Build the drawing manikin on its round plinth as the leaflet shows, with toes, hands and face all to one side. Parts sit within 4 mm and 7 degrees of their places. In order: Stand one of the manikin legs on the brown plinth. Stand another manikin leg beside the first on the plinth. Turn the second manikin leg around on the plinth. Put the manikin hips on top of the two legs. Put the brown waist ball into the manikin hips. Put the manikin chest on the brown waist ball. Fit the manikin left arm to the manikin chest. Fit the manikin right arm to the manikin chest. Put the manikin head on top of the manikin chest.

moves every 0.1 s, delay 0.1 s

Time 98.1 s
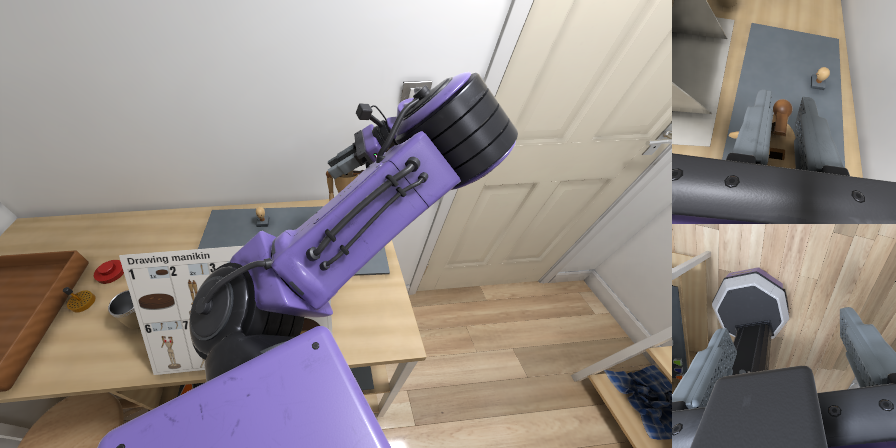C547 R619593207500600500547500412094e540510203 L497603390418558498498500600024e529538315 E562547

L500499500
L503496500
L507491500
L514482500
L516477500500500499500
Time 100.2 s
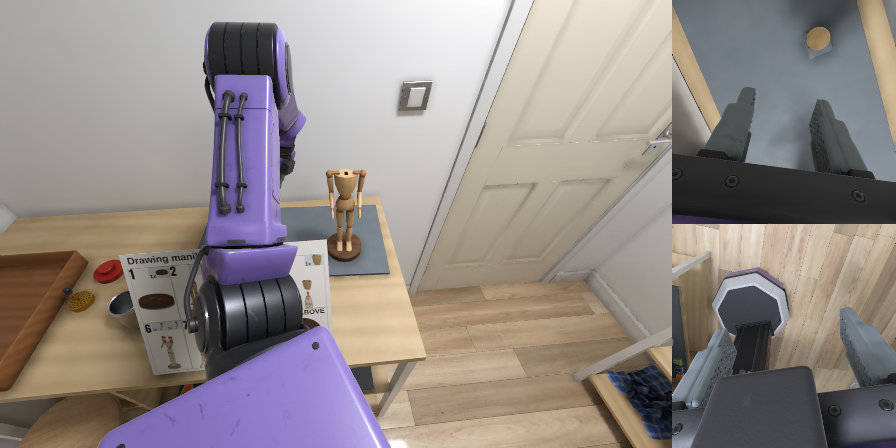C547 R619592207500600500547500412094e540510203 L451636408468595496548520585049e474532342 E562547

L475549520514521497500
L475543517516519499500
L479531512515515501500
L485519507511510501500
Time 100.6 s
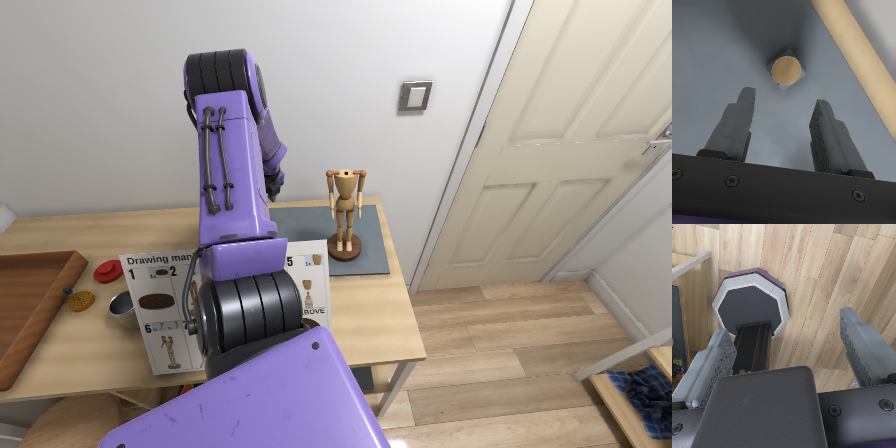C547 R619592207500600500547500412094e540510203 L442654415474595519569505572049e463540347 E562547

L492508504
hold
hold
L499499500501500500500
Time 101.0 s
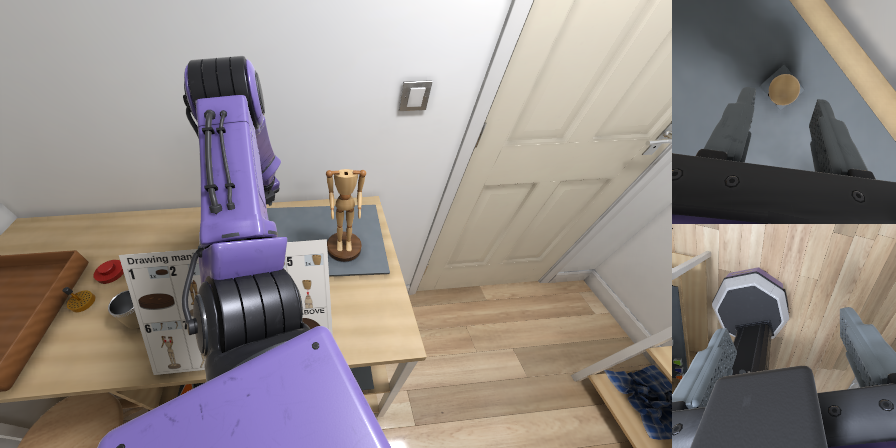C547 R619592207500600500547500412094e540510203 L439658416474593527574500568049e462542348 E562547

hold
hold
L500502501
L499504502
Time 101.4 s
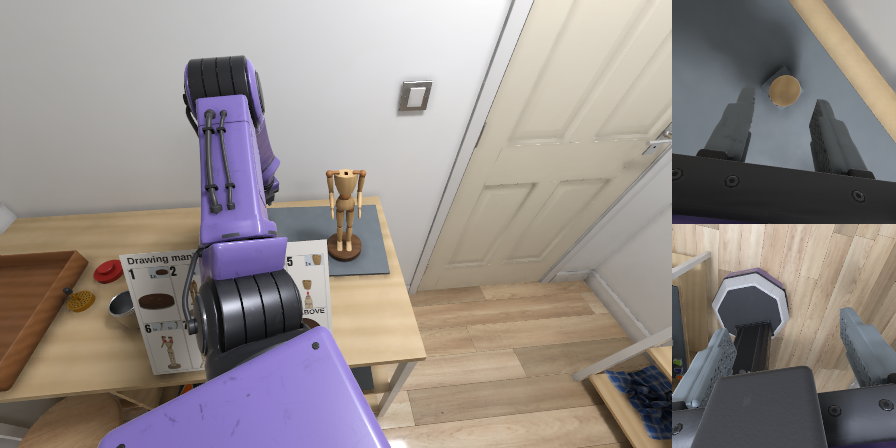C547 R619592207500600500547500412094e540510203 L438657416475593528574500568049e462542348 E562547

L498509503
L496513504
L495517504
L495517505
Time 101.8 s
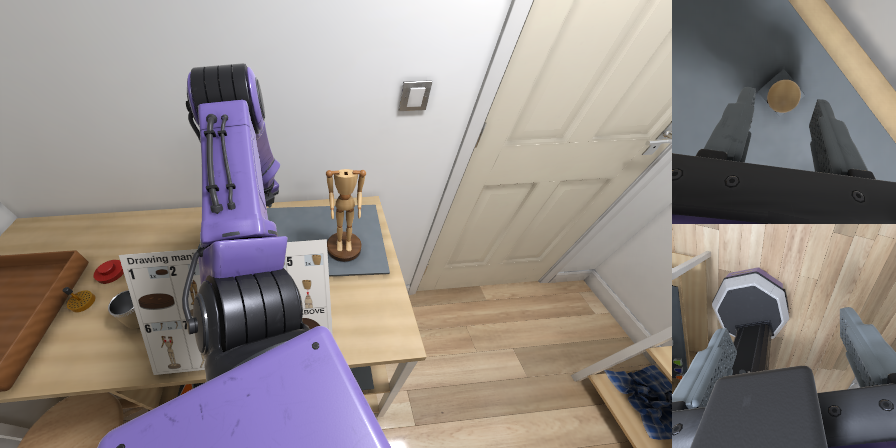C547 R619592207500600500547500412094e540510203 L437661417474593528574500568049e461545349 E562547

L495517505
L495515504
L497511504e502511505
L498507502e503508504
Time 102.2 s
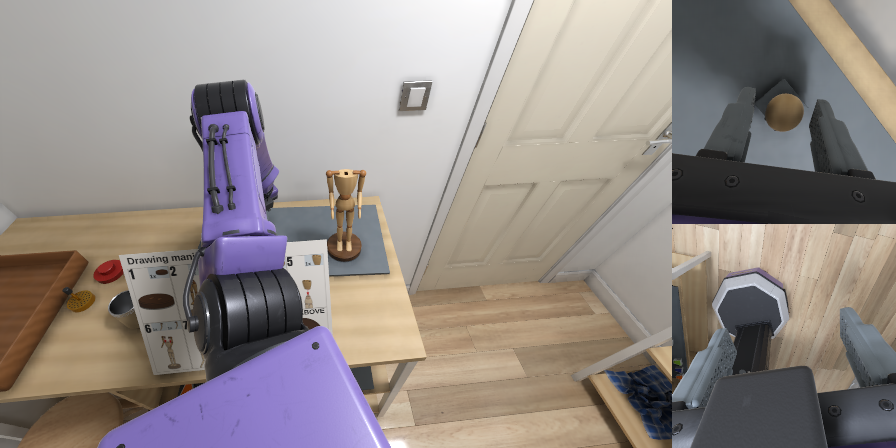C547 R619592207500600500547500412094e540510203 L436668419475593528574500568049e460551351 E562547

L499503501e502504502
Le500501500
L500500500
L500500500500500500460
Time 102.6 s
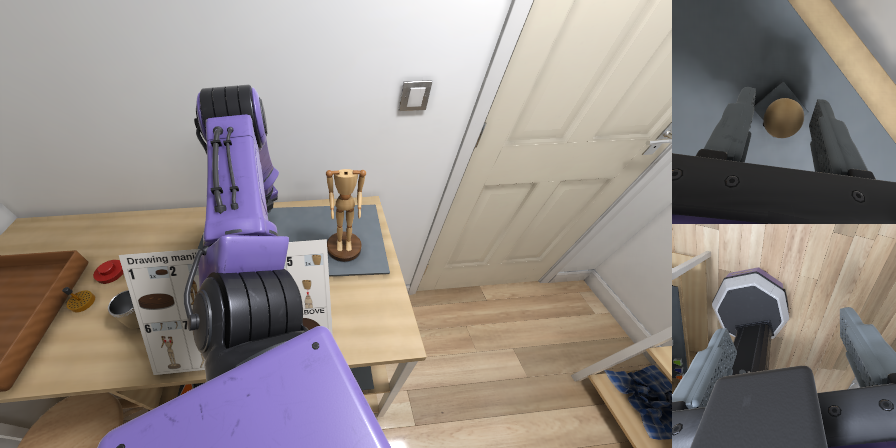C547 R619592207500600500547500412094e540510203 L435669420475593528574500568049e460553352 E562547

L500500500500500500460
L500500500500500500471
hold
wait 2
L500496499
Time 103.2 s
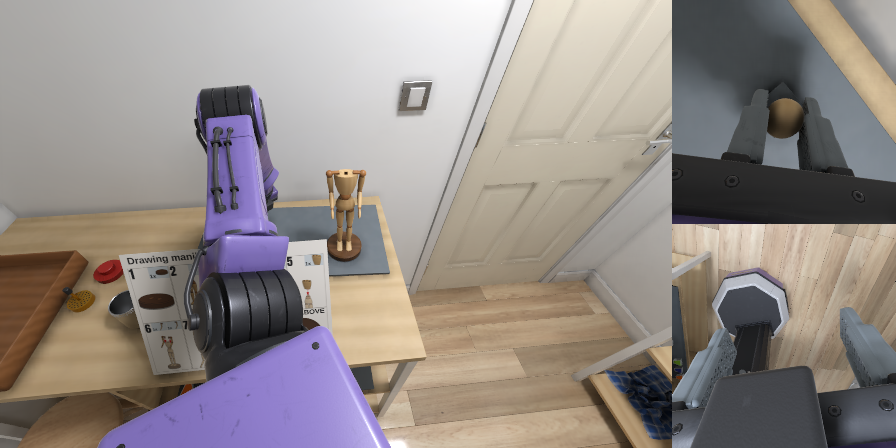C547 R619592207500600500547500412094e540510203 L435669420475593528574500568029e460553352 E562547

L500490499
L500479500
L501469499
L504456499500499501500
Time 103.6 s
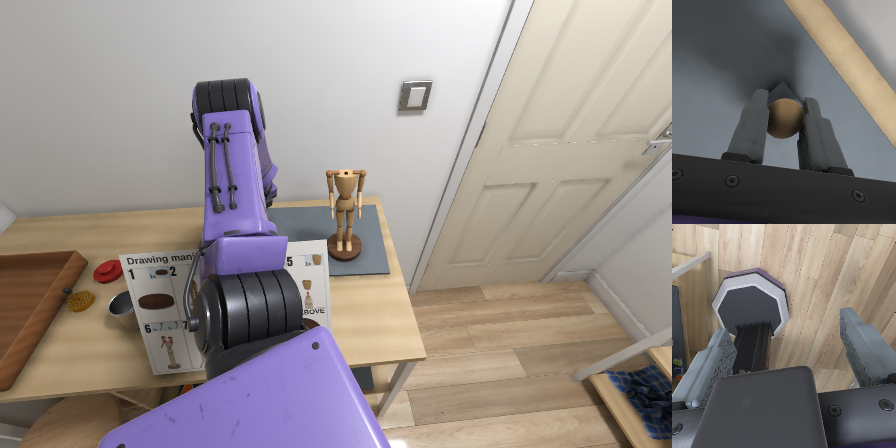C547 R619592207500600500547500412094e540510203 L435664420475593528574500568029e460550351 E562547

L507447497
L512442496500499501500
L518442494500499501500
L523445493500499501500
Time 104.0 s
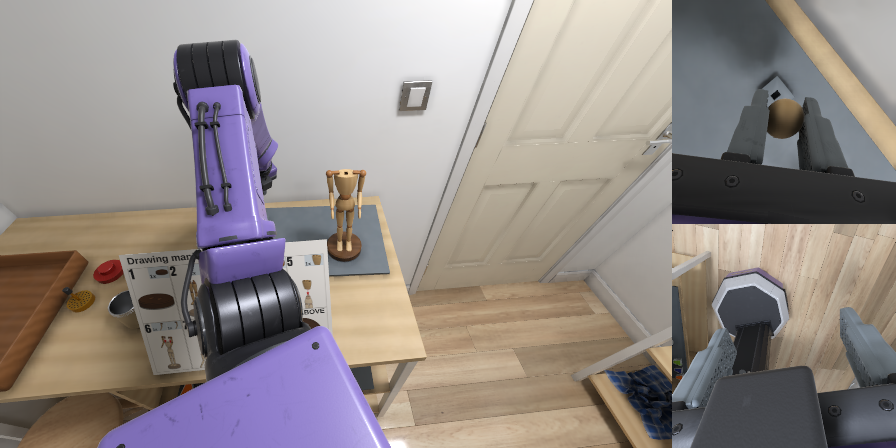C547 R619592207500600500547500412094e540510203 L439644419474592528573500568029e462537345 E562547

L527447492500499501500
L532449491500499501500
L536451490500499502500e525473473
L538454488500499502500e527476473
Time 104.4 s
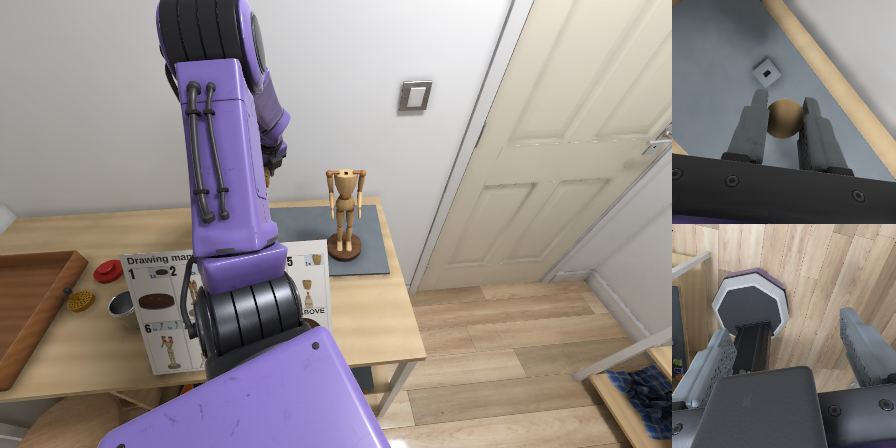C547 R619592207500600500547500412094e540510203 L449624415472591529572500569029e468524335 E562547

L541457487501499502500
L543459486
L544461485501499501500
L546463484500499501500
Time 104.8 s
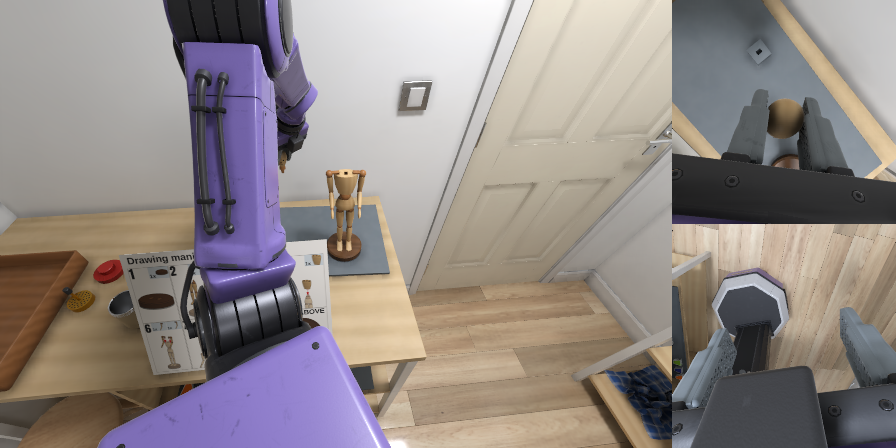C547 R619592207500600500547500412094e540510203 L464608411469590530571501570029e477515324 E562547

L547466483500499501500
L549469482500500501500
L551473479e522493474
L552479476499502500500e521494475
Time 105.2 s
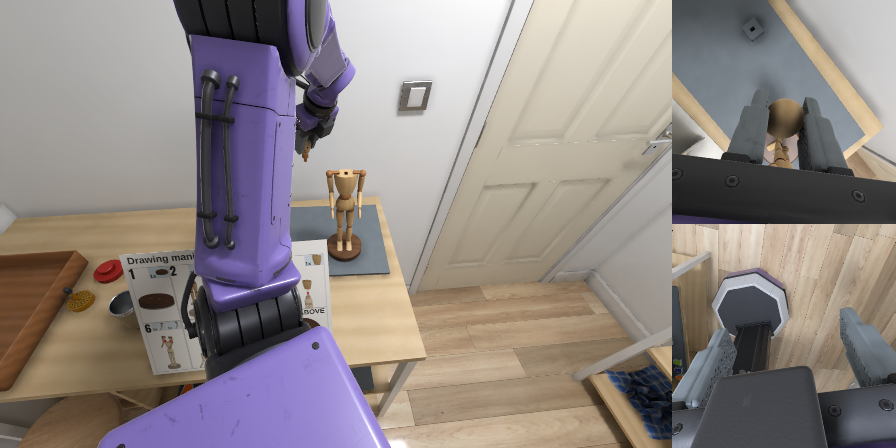C547 R619592207500600500547500412094e540510203 L482595404468590531571501571029e485511314 E562547

L552485472498503498500e517495476
L549494469497504497500e510496479
L545502469497504495500
L534507474497503496500
